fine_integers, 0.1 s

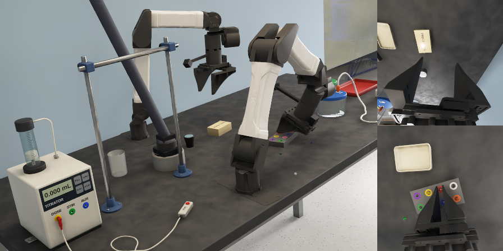R 377 -106 32, -12 46 -88, 97 26 0, 11. L 286 165 150, -3 1 -100, -3 100 1, 75. Camera -646 -1149 573, 51 80 -32, 82 -57 -11
37679,-10650,3199,-16518,-21598,-4162,1068,28554,16466,14964,429,-31067,-106,7500

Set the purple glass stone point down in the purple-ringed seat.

37649,-10714,3278,-16474,-21667,-4107,1368,28556,16440,14962,419,-31061,-119,7500
